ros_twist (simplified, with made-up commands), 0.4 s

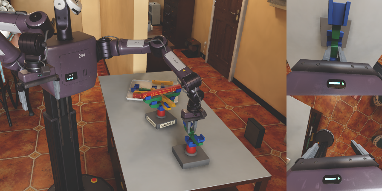R 410 -306 497, 0 0 -100, 0 -100 0, 110. L 600 362 161, 0 0 -100, -46 -89 0, 21. Base. Camera 1274 -656 977, -63 62 -46, 69 72 2

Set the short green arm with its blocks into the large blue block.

right_twist: {linear: {x: 0.000, y: 0.000, z: 0.000}, angular: {x: 0.00, y: 0.00, z: 0.00}}
right_gripper: {position: 0.110}
left_twist: {linear: {x: -0.002, y: 0.005, z: -0.006}, angular: {x: -0.02, y: 0.02, z: -0.02}}
left_gripper: {position: 0.000}
cmd_vel: {linear: {x: 0.000, y: 0.000}, angular: {z: 0.000}}
